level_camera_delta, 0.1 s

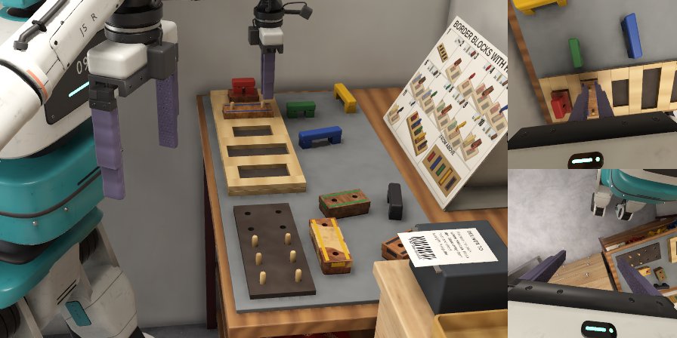R -132 437 769, 0 100 0, 36 0 93, 128. L 43 677 1538, 0 100 0, 14 0 -99, 19. Base. Camera 1591, 1 50 87, 100 -2 0

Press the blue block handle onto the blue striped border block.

R500500500 L528500476500495500519 B500500500
